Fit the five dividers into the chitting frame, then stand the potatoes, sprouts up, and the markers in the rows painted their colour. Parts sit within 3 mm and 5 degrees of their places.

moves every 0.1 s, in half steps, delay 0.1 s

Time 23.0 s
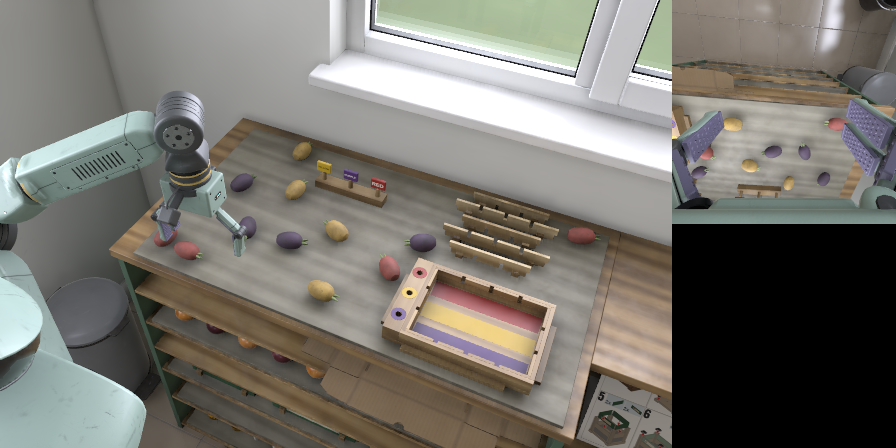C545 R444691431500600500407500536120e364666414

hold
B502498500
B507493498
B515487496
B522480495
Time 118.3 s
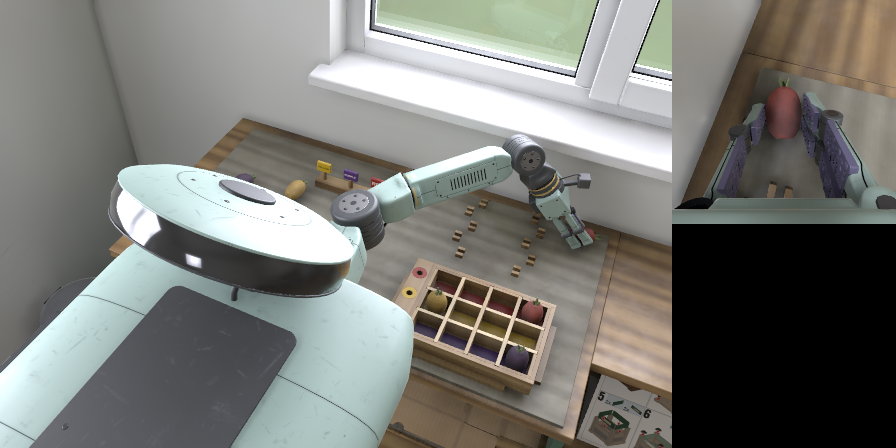C545 R633743490563577487480500402040e511713467

R498496499
R488482501
R473468505
R440468510500502500500
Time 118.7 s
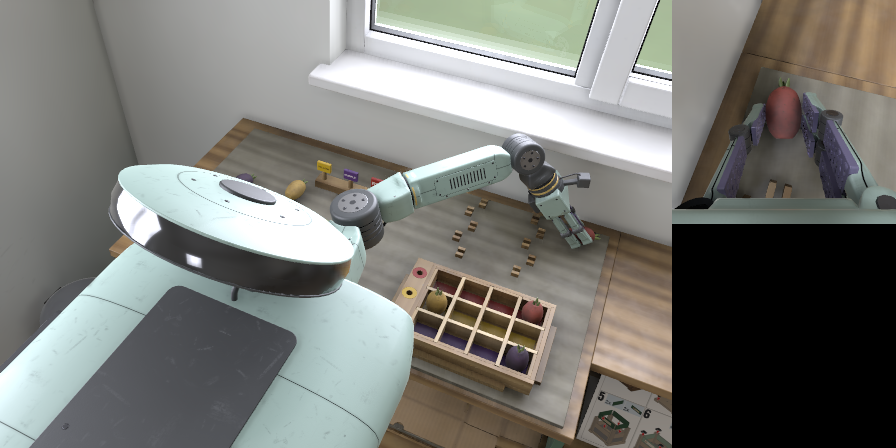C545 R632741490563577488481500402039e510712468

R410478514
R395482518498504499500
R393482517
R393482517499504502500
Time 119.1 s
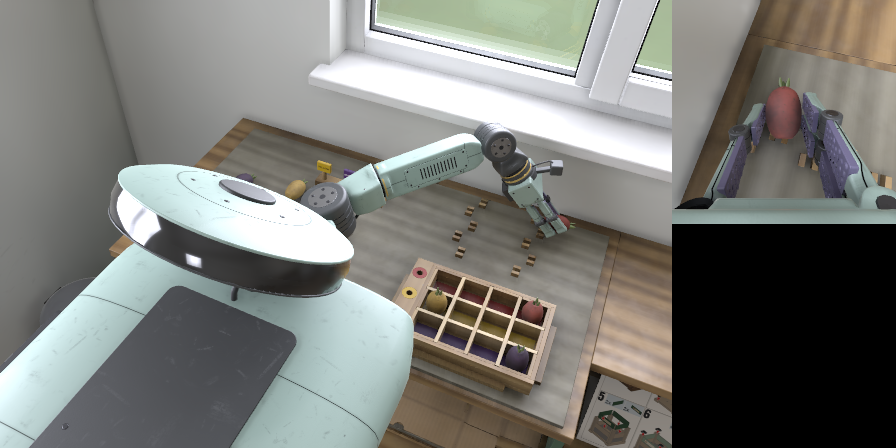C545 R615735493563576487479501402039e494711471

R396482516499504502500
R392482519499504502500
R393482517499504502500
R393482517500504500500
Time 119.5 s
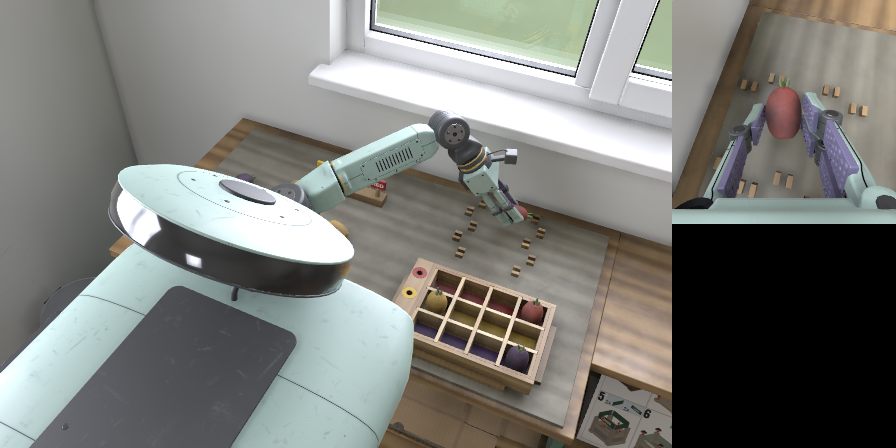C545 R592732497563577486477501403039e474712471

R396484516498504499500
R395484518497504501500
R392486519499504502500
R393488517499504502500
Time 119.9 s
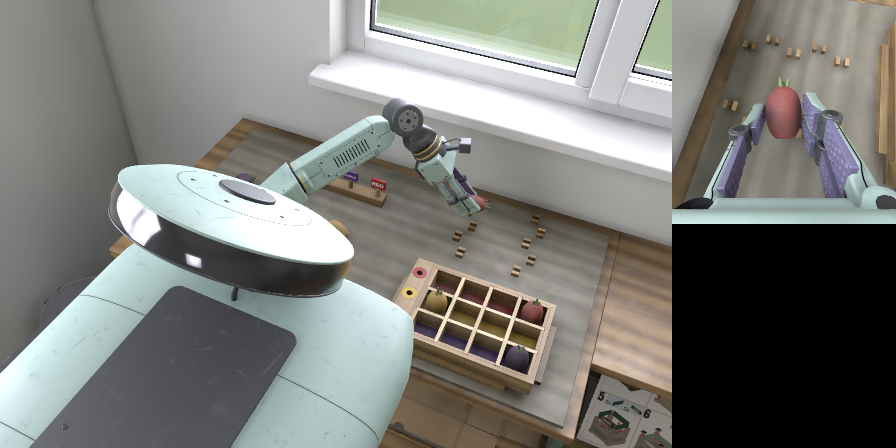C545 R569728500563576484475500403039e458713467

R393490517500504500500
R393494517500504500500
R392496519
R392498519497504501500
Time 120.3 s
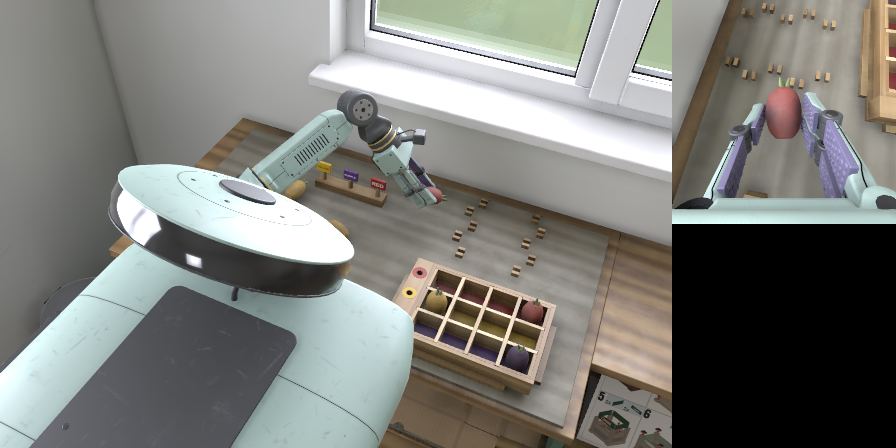C545 R546726504562577483473501404039e444715462

R392500519
R392502519499504502500
R392504519
R393506517500504500500
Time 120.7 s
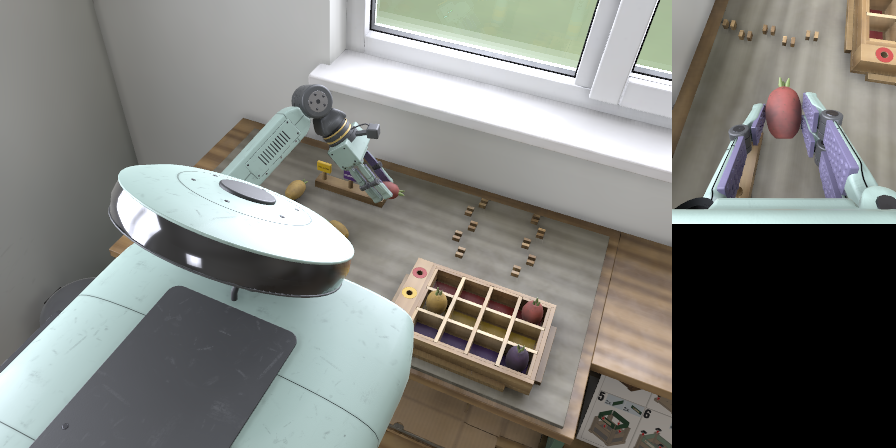C545 R522725508562577481471500404039e433717456

R395508518
R395510518499502502500
R393512517499504502500e469482472
R393512517e467464472
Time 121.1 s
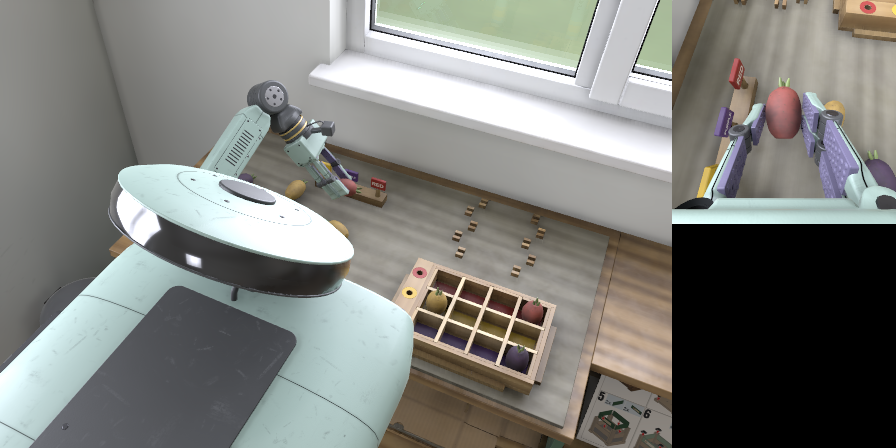C545 R499727512561576480469500405039e426718450

R391510518500502500500
R395510518500502500500
R395512518501504503500
R395512518501504503500
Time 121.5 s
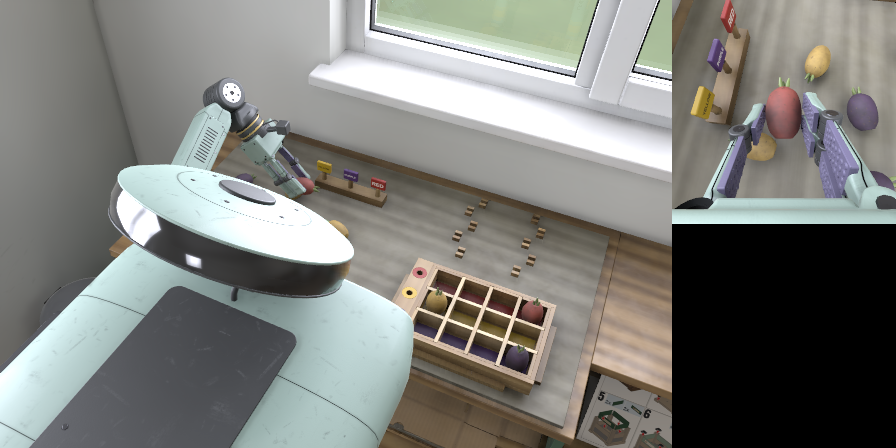C545 R476729516561576479467500406039e421713446

R399514518
R419526513499502502500e499432493
R443538509e498444495
R464540506e498490499
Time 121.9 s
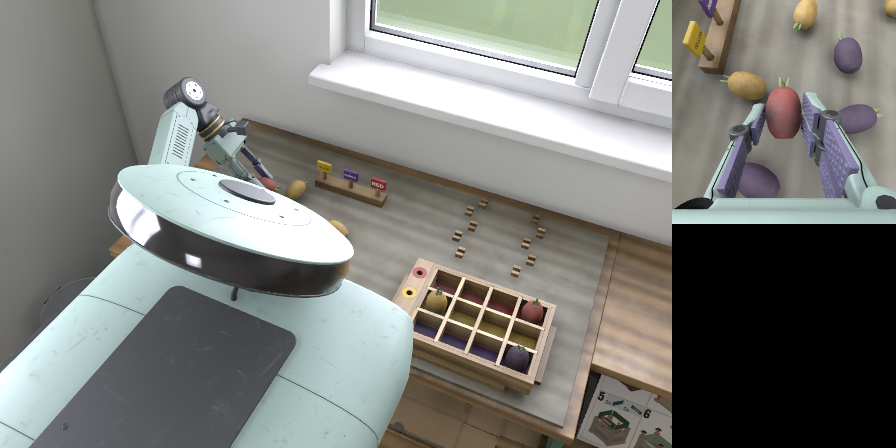C545 R455733519561576476464500407039e421706445

R491542505
R499530502
R500516500
R500508500
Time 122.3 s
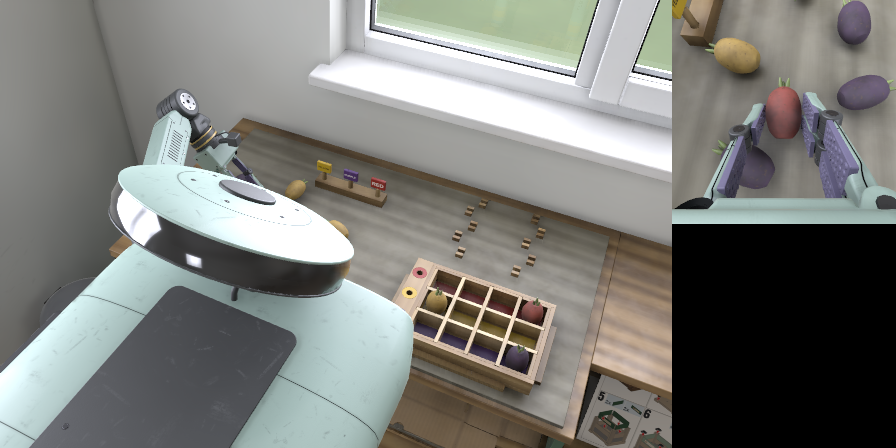C545 R450741520560577477465500407039e421706445

hold
hold
hold
R500498500500500500510
hold
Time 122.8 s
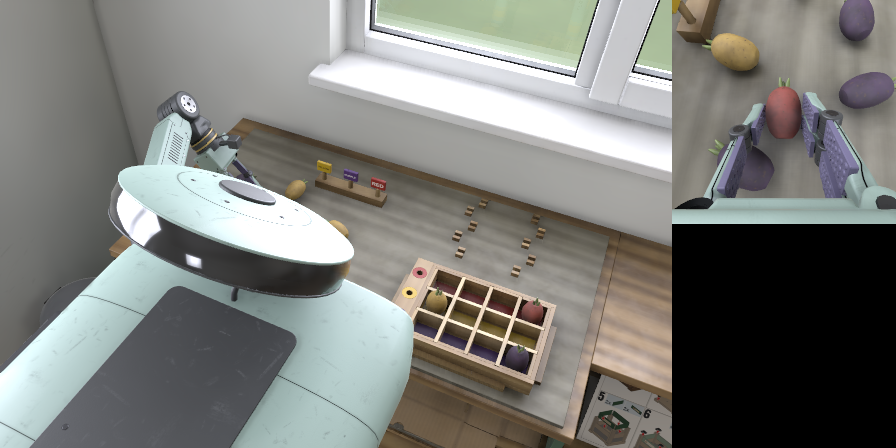C545 R450742520560577477465500406039e421707445

hold
hold
R502492501502500501500
R503474499503500503500
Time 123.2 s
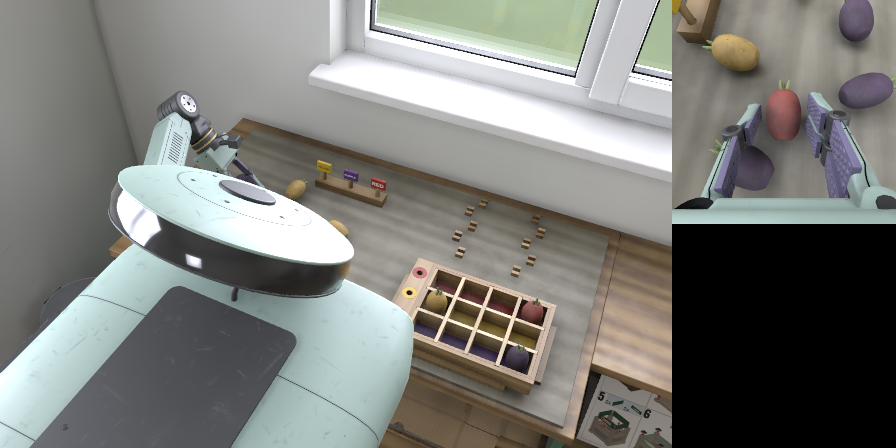C545 R450742520560577477465500406050e421707445

R503464497504500511500
R505472498505498518500
R507484499508496526500
R510496498512496532500
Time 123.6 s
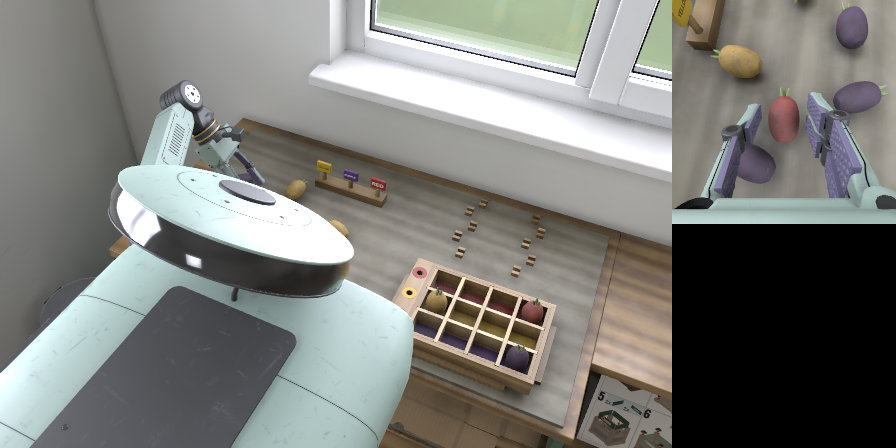C545 R451736520554582480465500406050e420702443

R512500497513498534500
R512500497513498534500
R510502498511496534500
R508502497511496534500
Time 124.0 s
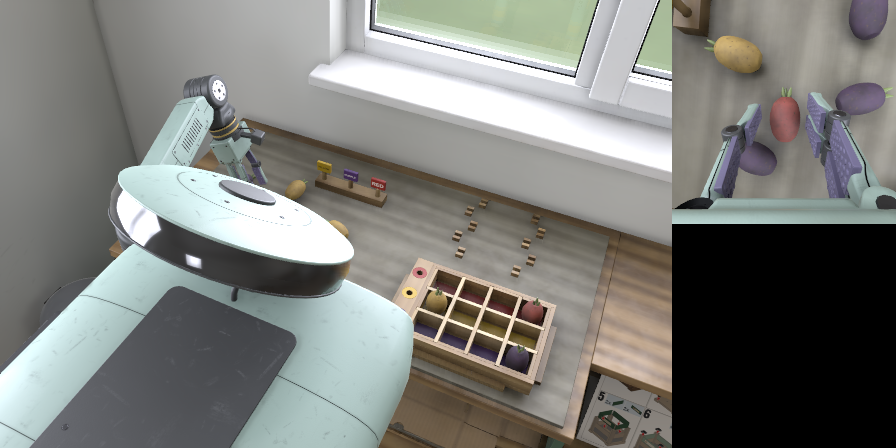C545 R454736519532594489467500406050e417694439

R511500496512496536500
R512500497512496536500
R512500497510496535500
R511500496510496535500
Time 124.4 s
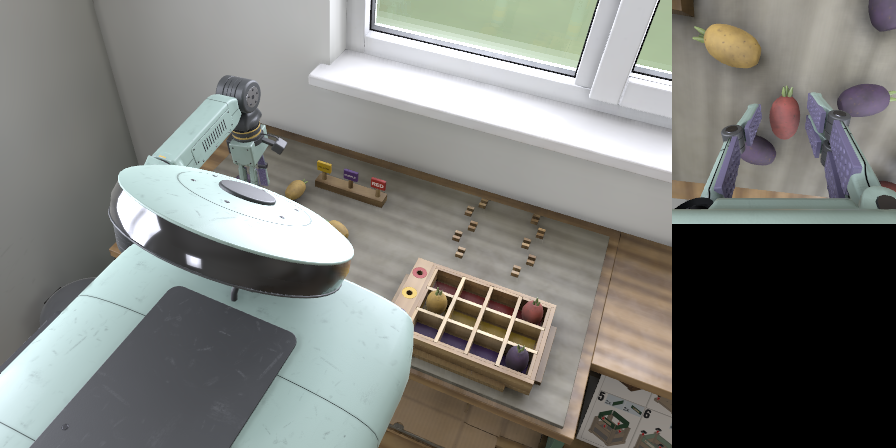C545 R456736519505600499470500405050e418686437

R510500498510498535500
R510500498510498535500e520484514
R512500497510496535500e522490519
R512500497510496535500
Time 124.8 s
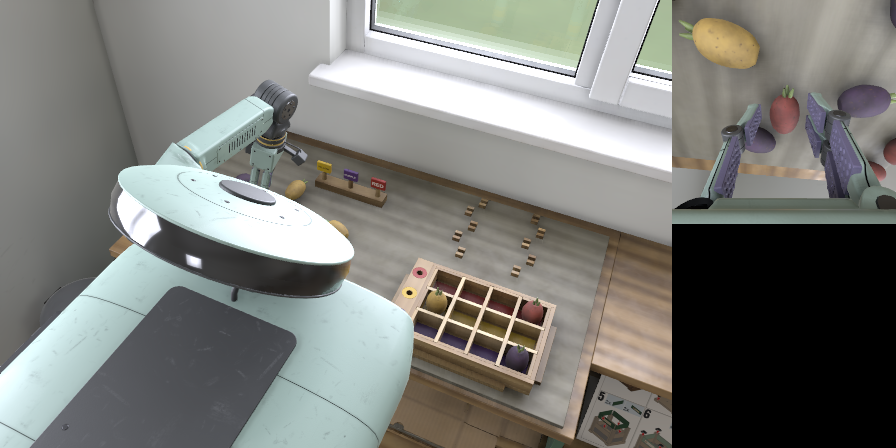C545 R458736518478597506472500404050e423679438

R511498496509496537500
R511498496507496536500
R512498497507496536500
R512500497508496535500
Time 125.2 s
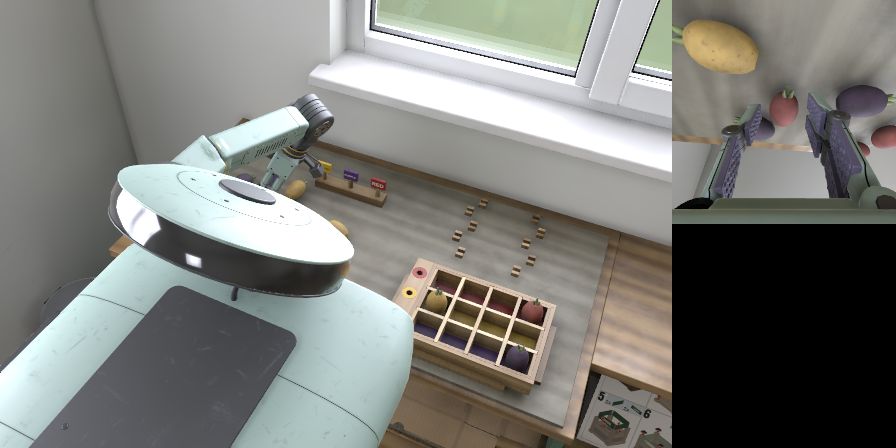C545 R461736517452587512475500403050e430674442

R511498496508498530500
R506498496505498522500
R505498498503498512500
R502500501502500505500
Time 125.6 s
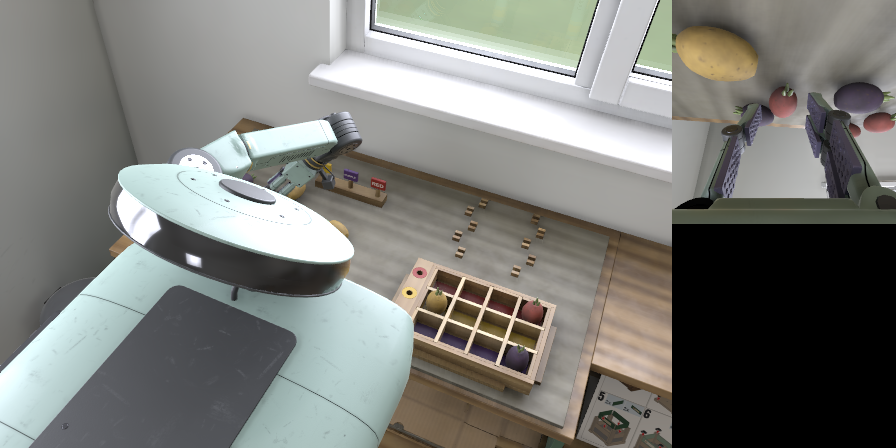C545 R463736517434573515478500403050e439671447

hold
hold
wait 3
R498502499
hold
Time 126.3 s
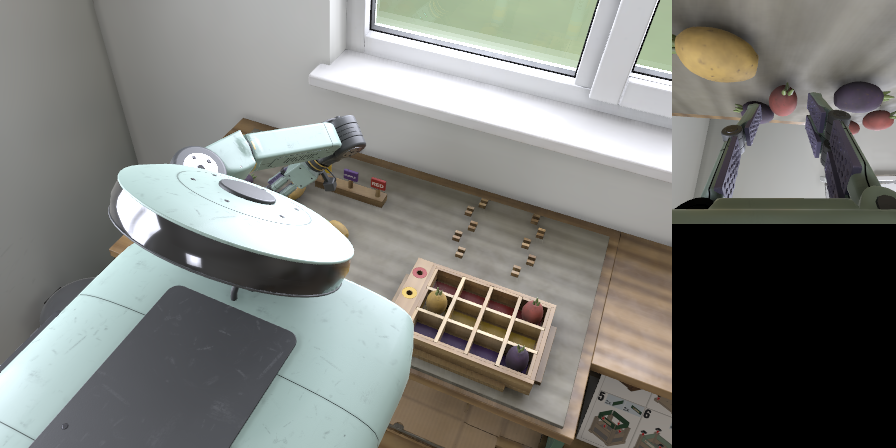C545 R463736517432572516478500403050e440671448

hold
hold
R493518501
R483534503
R480534504
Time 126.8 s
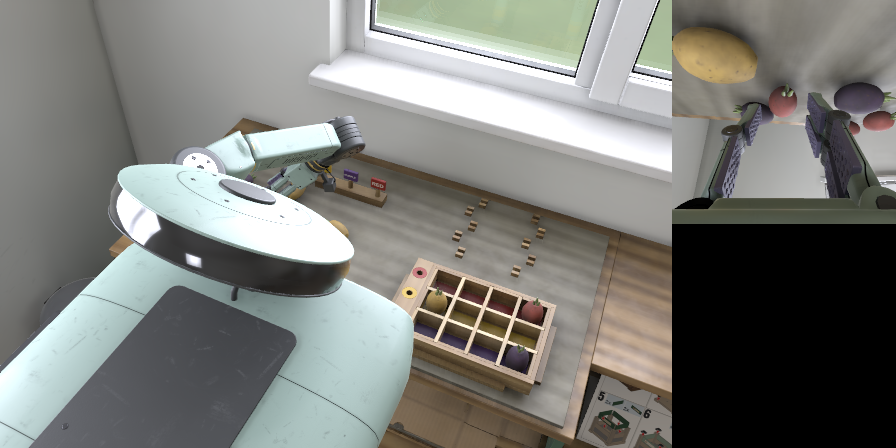C545 R462737517432572516478501403050e439672448

R486520502500502500500
R493510501
hold
hold
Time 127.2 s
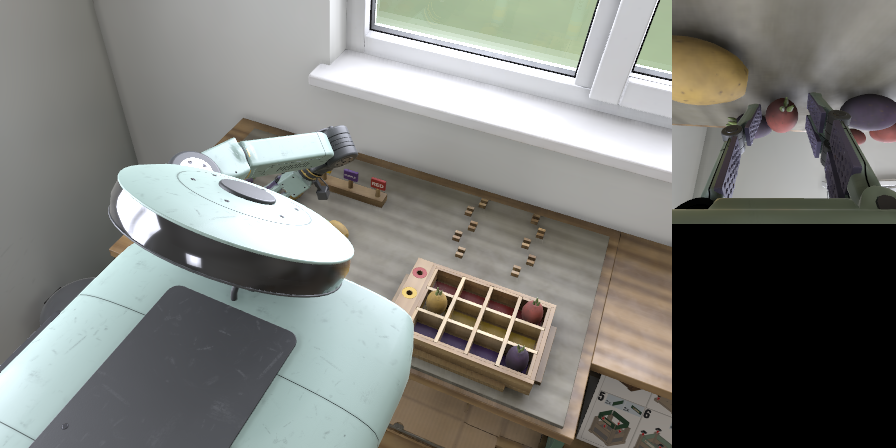C545 R459743517432572516477500403050e437674448

hold
hold
R500500500500500500476
hold
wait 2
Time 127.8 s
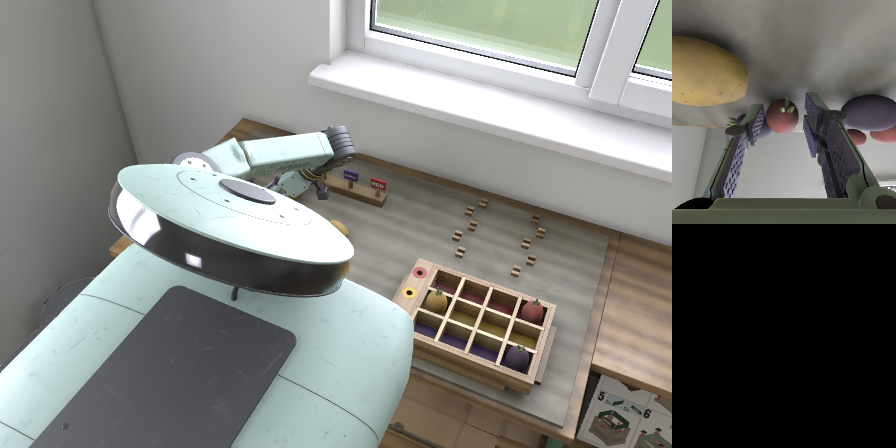C545 R459743517432572516477500403041e437674448

hold
hold
hold
hold
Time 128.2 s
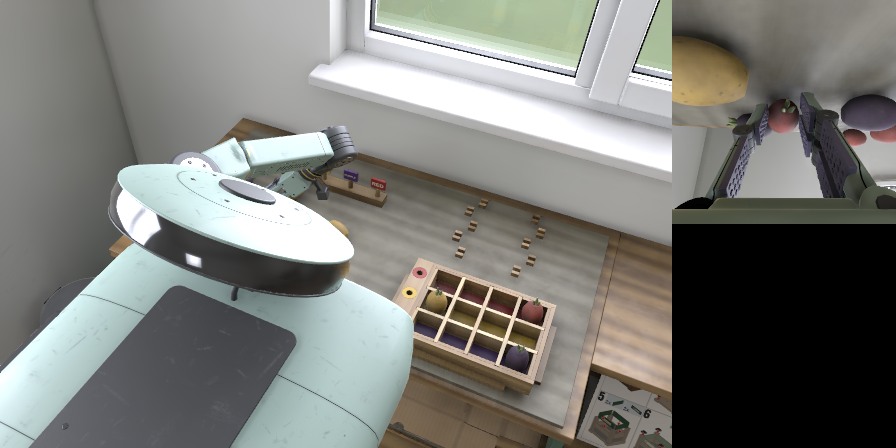C545 R459743517432572516477500403034e437674448

R500496500
R500478500
R501456498498500499500
R513446491498502495500e495484487
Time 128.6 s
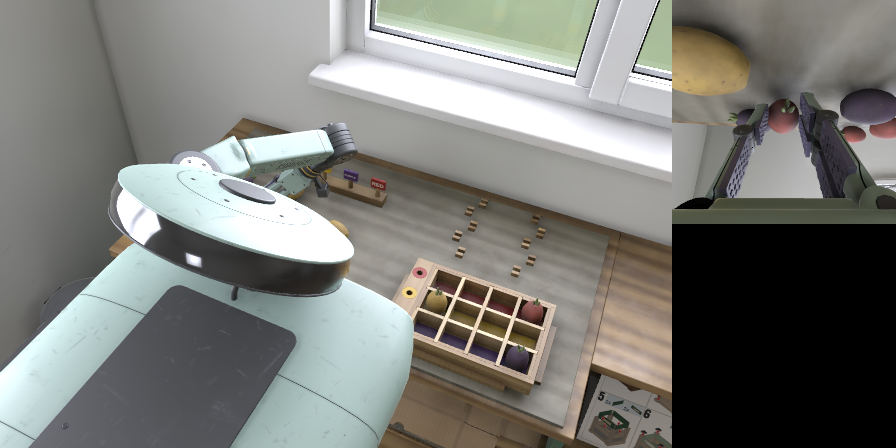C545 R459740517432572516477500403034e437673447

R527448484498506490500e485502489
R546460473493510486500e483506490
R563474463489514480500e488502492
R578484454488518474500
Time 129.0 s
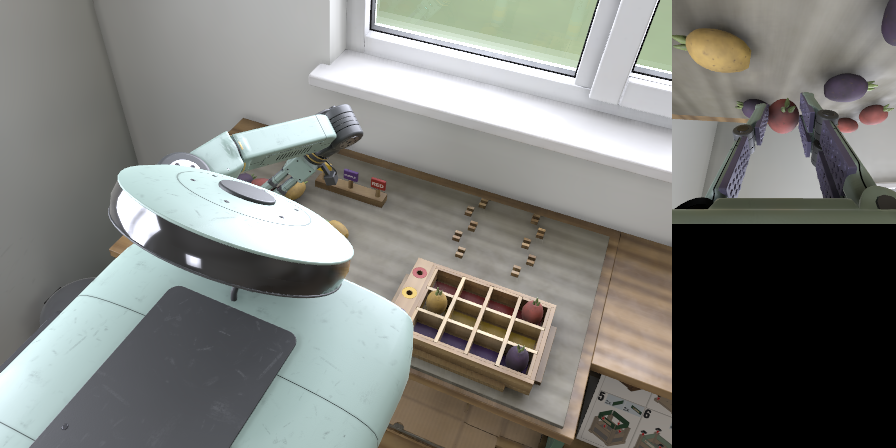C545 R467730513440578517471499404034e435672444

R587492450487520472500
R587494450485518471500
R590494449483518470500
R590492447482520472500
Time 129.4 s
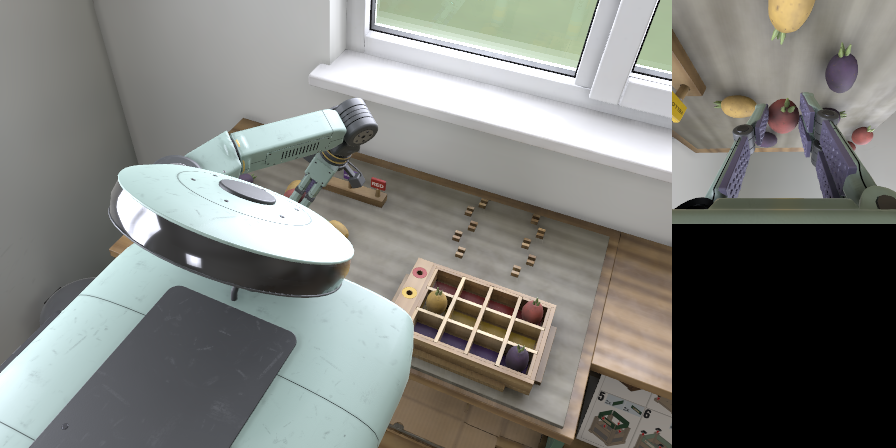C545 R485727502461591516457497410034e433672443

R590492447480520471500
R590492447479520473500
R591492445479520475500
R591494445477518474500
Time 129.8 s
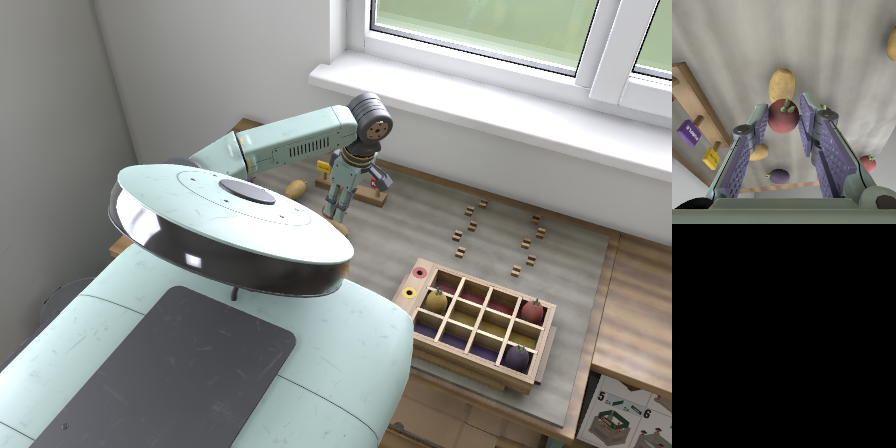C545 R505725490481598507443495418034e434676447

R591492445475518473500e528514526
R590492447476518476500e532510526
R591492445475520478500e539518531
R591492445473520477500
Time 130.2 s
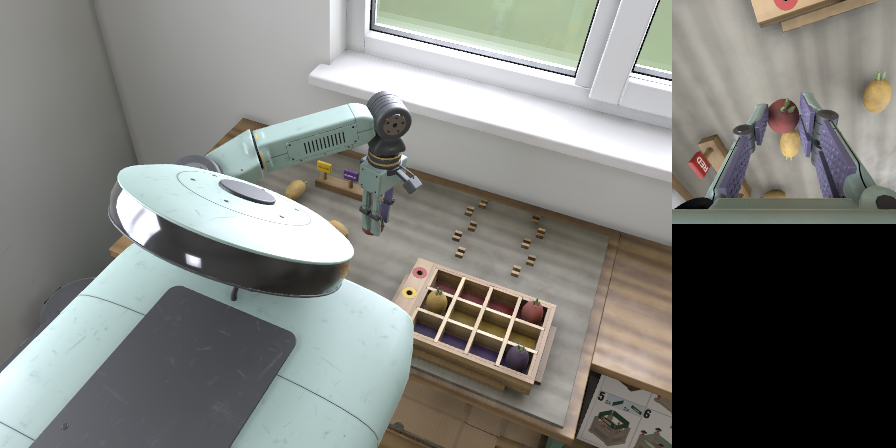C545 R524723478499600491431493428034e440679452

R589490446474518479500
R591490445472518480500
R589492446472516480500
R587490445473516483500
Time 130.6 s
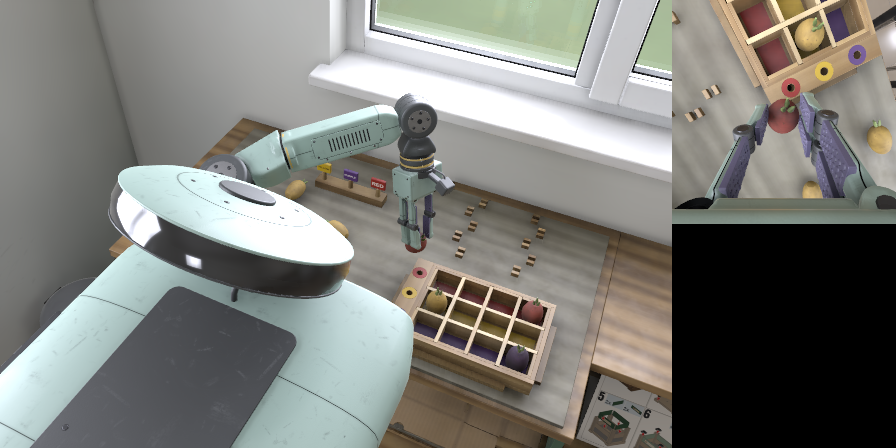C545 R544721466511595470420490440034e451685460

R588488443472518485500
R589490444470518484500
R586492447470516484500e575532523
R587490445469516486500
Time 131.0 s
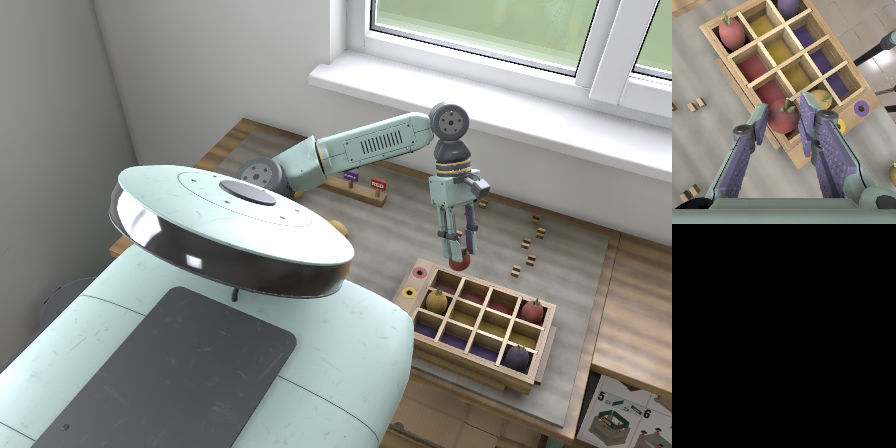C545 R563719454516584448412488454034e466693467

R581494449472514489500
R568510457476512491500
R547526469483508494500
R525532483491504496500
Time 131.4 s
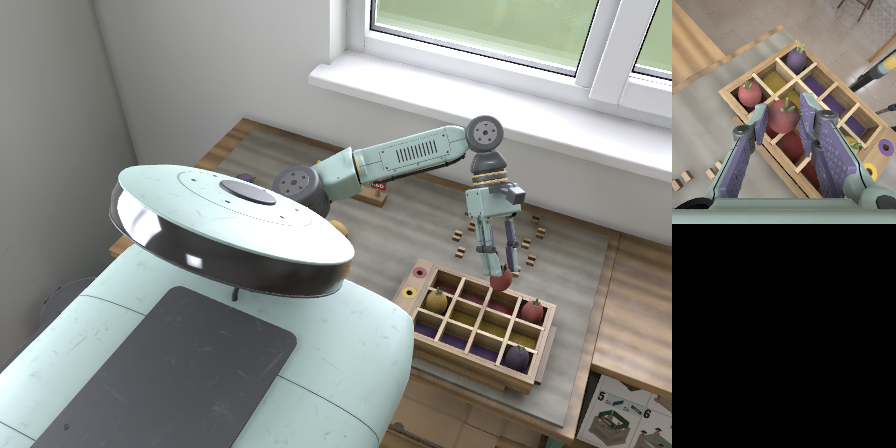C545 R579719443515571431407487466034e483700470

R509528495496502498500
R500518500
hold
hold
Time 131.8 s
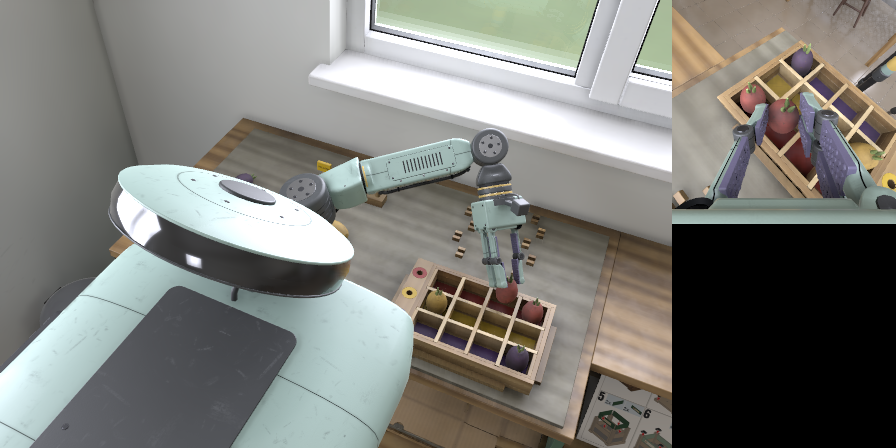C545 R581725442515569429406487468034e486706471

hold
hold
R499514502
R501528503501502498500
R501538503499502497500
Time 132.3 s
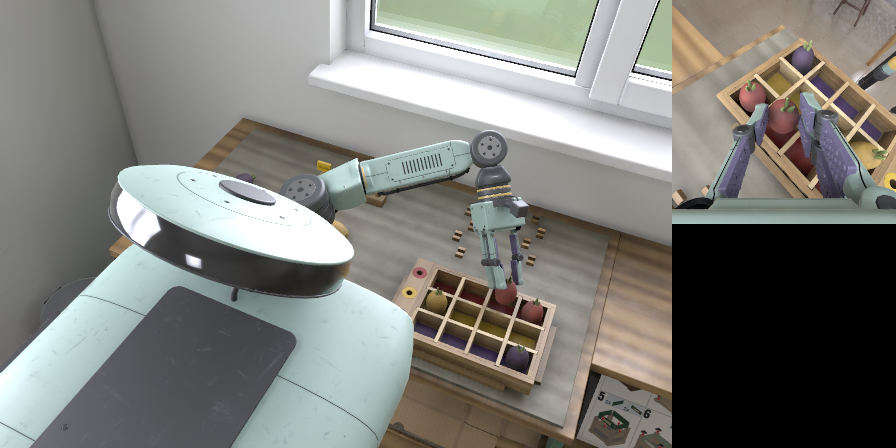C545 R581727442515569429406487468034e486706471

R500540500
R498528499
R500514500
R500506500
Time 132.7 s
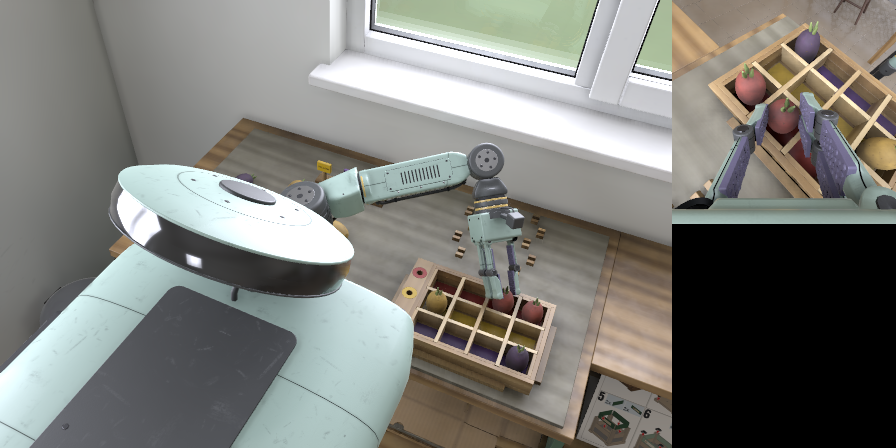C545 R581733442515568429406488468034e485711471

hold
hold
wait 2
R500500500500500500510
hold
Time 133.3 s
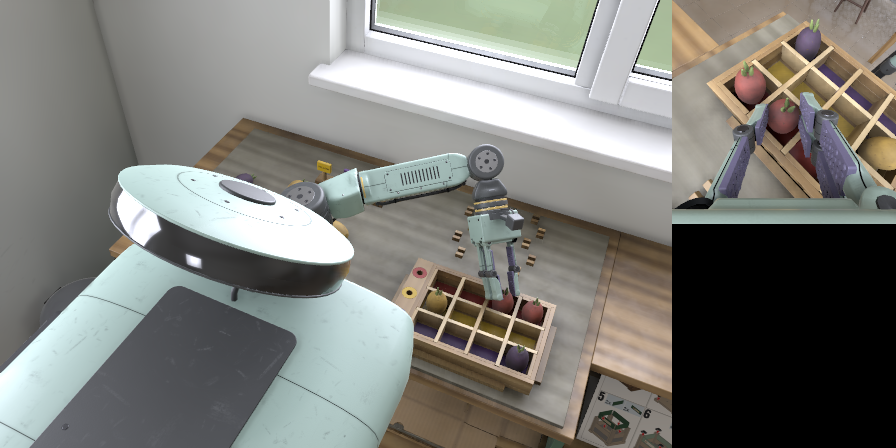C545 R581734442515569429406488468034e485711471

hold
hold
R500496500e500490500
R500476500
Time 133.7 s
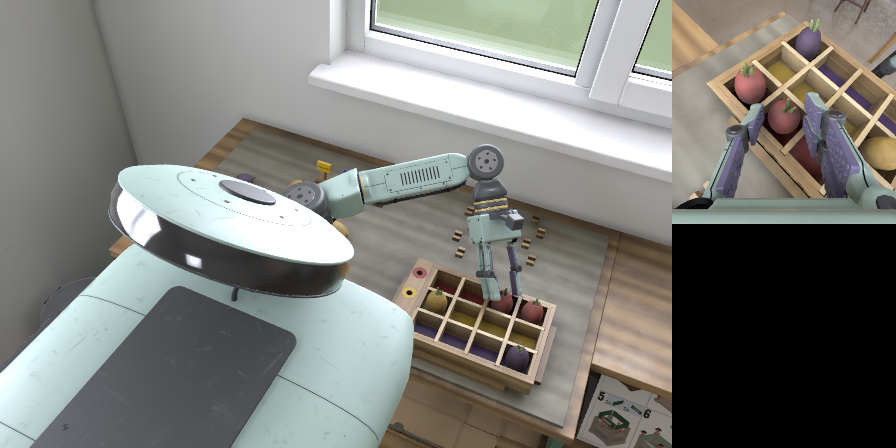C545 R581734442515569429406488468044e485711471

R497458501502500501500
R480454506505502503500
R457462513512504503500
R428478522522508504500
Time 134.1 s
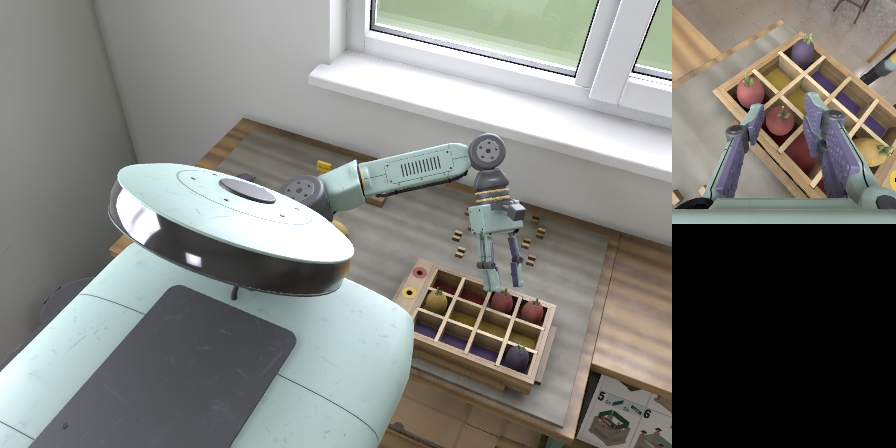C545 R579727443514570430406487469044e484706471

R408496528528510506500
R396504534532510508500e419464485
R394506535532510508500e415460479
R394504535532510506500e412438466
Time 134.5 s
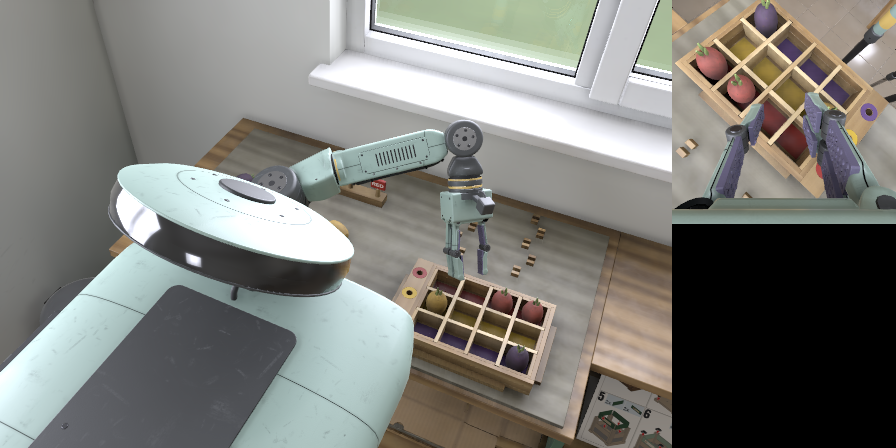C545 R561725449507583444405490472044e470699469

R394504535534510507500e411438459
R395504533534510507500
R395504533532510506500
R396504534532510506500e419480452
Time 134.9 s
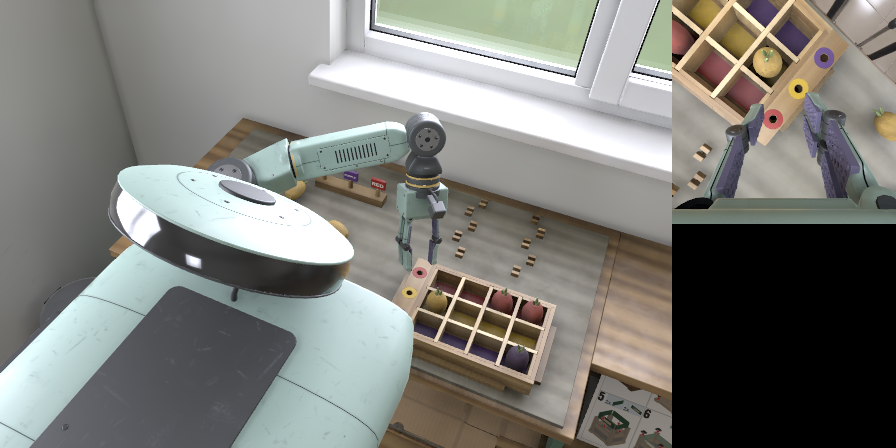C545 R538725456501594467403493477044e451688461

R396504534532508506500e414460434
R395502533532508506500e413466427
R396502534531508505500e415496430
R396504536533508504500e416516428
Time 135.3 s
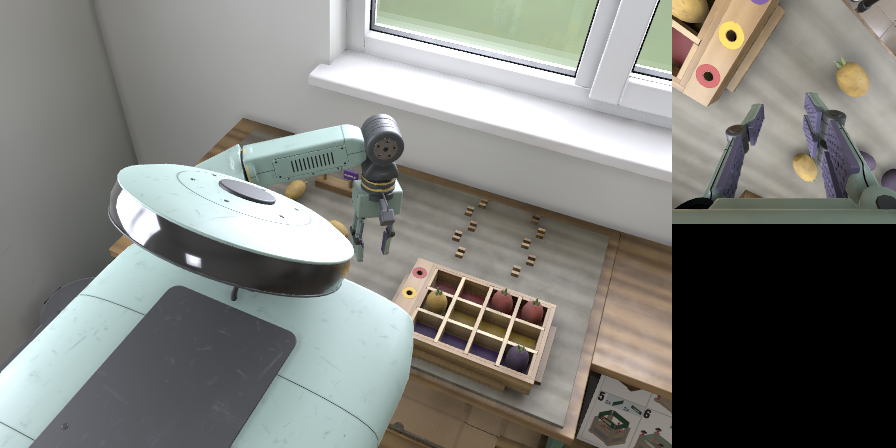C545 R515726464496600491402494481044e431683448

R396504534533508504500e419502412
R395502533533508504500e422494396
R397502532531508503500e428514399
R399502533532508502500
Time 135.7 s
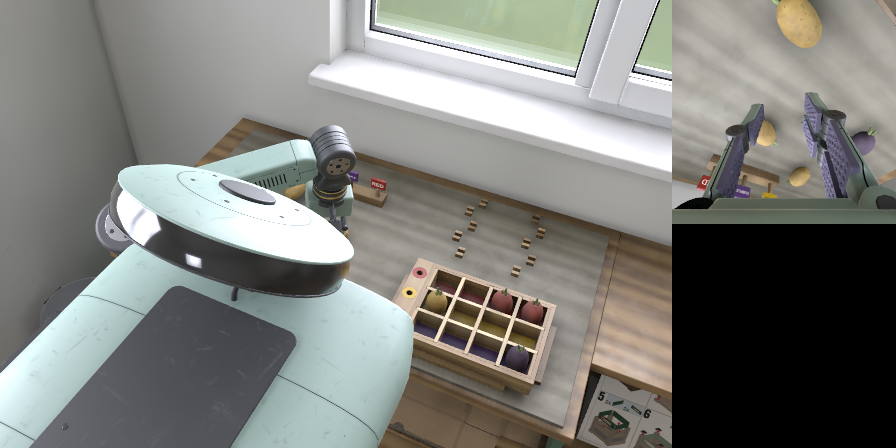C545 R492727471494598517401496486044e413684428

R399502533532506502500
R397502532532506502500
R399502533533506500500
R399504533533506500500
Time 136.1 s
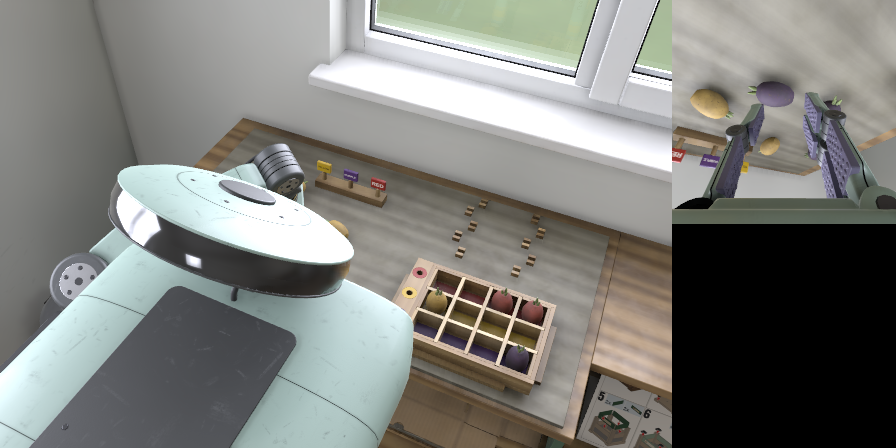C545 R469727478495592540400498491044e399696407

R410508529530506501500
R443516518519502502500
R479522508508500502500
R497516503
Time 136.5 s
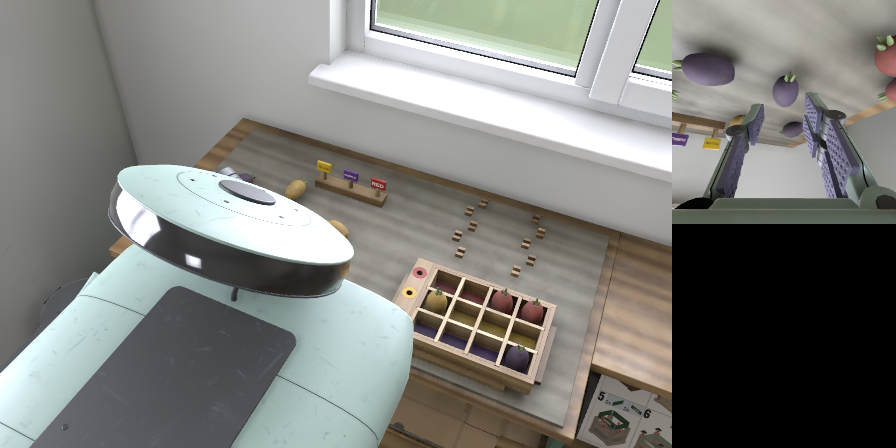C545 R451729484497581558400500495044e394712388

hold
hold
hold
R500518504500500500506
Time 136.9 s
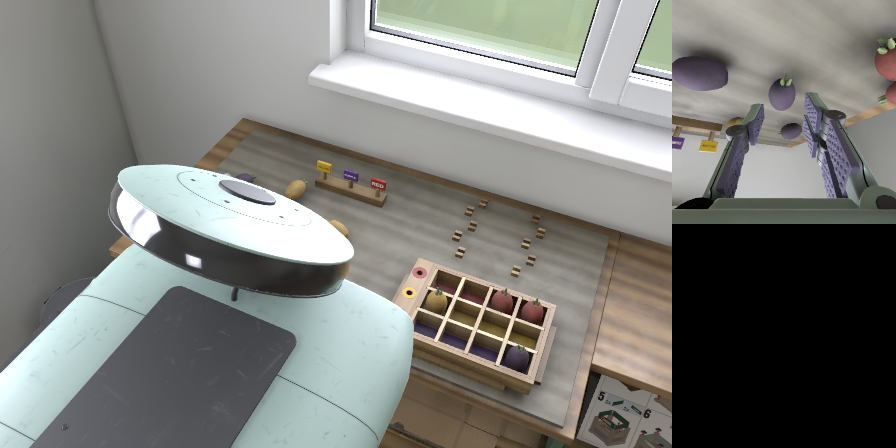C545 R450731485497581559400499495044e394713387

R500536509
R501544512
R501542512
R500534509
